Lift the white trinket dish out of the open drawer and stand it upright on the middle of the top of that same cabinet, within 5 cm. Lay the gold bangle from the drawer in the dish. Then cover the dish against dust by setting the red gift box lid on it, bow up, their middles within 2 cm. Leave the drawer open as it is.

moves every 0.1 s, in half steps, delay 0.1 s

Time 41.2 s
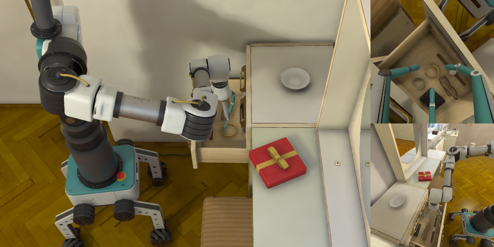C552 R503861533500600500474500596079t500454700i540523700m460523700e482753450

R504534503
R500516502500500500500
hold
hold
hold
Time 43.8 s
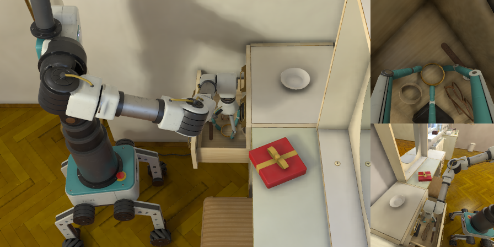C552 R509888539500600500474500596062t500463699i534519699m468518699e476769466

hold
hold
R498490500
R496478499
R494464497
R489452490
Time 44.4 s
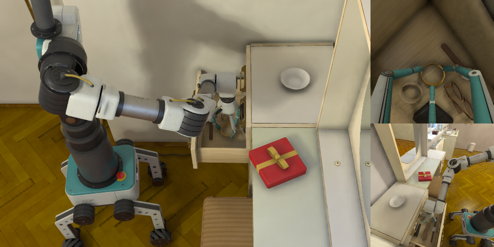C552 R509886538500600500473500596061t500464699i533519699m469518699e477768465

R481432479
R474412472e522448441
R472392473e524436439
R475378482e522430449
R479372491e519430458
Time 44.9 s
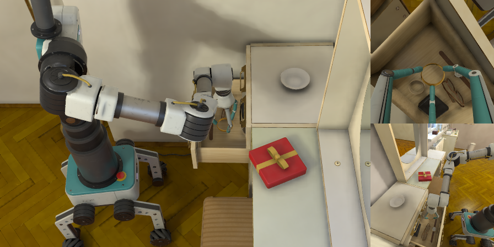C552 R505869534501600500474500596061t500464699i533519699m469518699e480759454

R484368497e517428468
R490366500498496500500e514428476
R491366503498492498500e512426478
R493366503499486496500e509424479
R494366501501480496500e507424479
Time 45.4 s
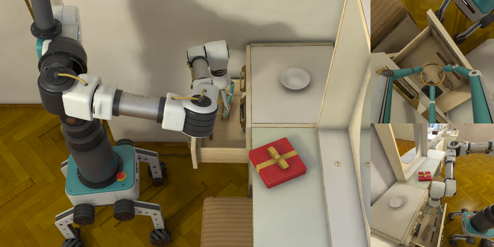C552 R502840533502600500471500596061t500464699i533519699m469518699e484743446

R498366500499476494500e505424481
R504368501499476494500e503424484
R522372503499474492500e502428490
R543384507499472492500e500434498
R573408510499470492500
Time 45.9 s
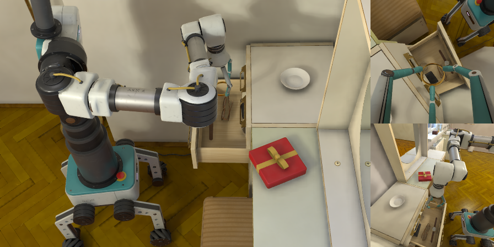C552 R505812533508600501454502589061t500464699i533519699m469518699e485726443

R599436512499470492500
R617466513501470492500
R625488514501474492500
R628502512502476490500e506510539
R627506514500476490500e506510552
